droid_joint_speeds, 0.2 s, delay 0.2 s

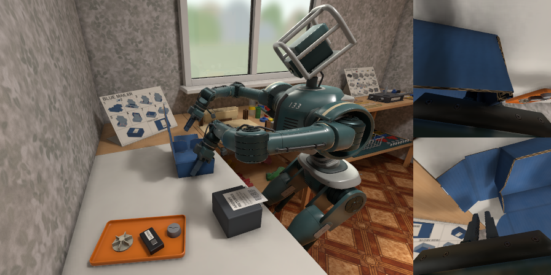R joints 91 69 -85 118 67 -69 48, 510 -283 109, 59 6 -81, -9 100 1, 14. L joints 92 11 -102 99 56 -88 94, 503 9 22, 55 15 -82, -7 99 13, 16. Torso joints 250. Base. Camera 536 751 495, -12 -91 -40, -99 14 -3

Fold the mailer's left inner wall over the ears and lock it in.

[0.00, 0.00, 0.00, 0.00, 0.00, 0.00, 0.00, 0.88, 0.00, 0.01, 0.01, 0.01, 0.00, 0.01, 0.01, 0.86, -0.001, 0.000, 0.000, 0.00]
